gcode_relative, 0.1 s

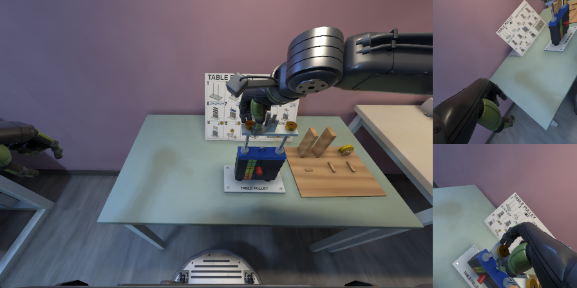R 423 -89 297, 0 -1 -100, 96 27 0, 31, tips 14 23 124, 24 69 125, 6 69 125, -10 40 64, -21 39 57. L 311 396 276, 0 -1 -100, -90 43 -1, 23, tips 15 -20 125, 15 -74 125, 6 -43 74, -10 -40 66, -21 -39 60. Base. Head 0 49. Camera 98 1 584, 66 0 -75, 0 -100 0

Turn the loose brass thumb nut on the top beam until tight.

T1 G91 G1 X-0.6 Y0.0 Z0.9 A-0.2 B-0.1 C9.8 S31.4
T1 M100 (thumb) 0.6 0.2 0.9
T1 M100 (ring) 0.0 -0.1 1.5
T1 M100 (little) -0.2 -0.1 1.4
T2 G91 G1 X0.0 Y0.0 Z0.0 A0.0 B0.0 C0.0 S23.0
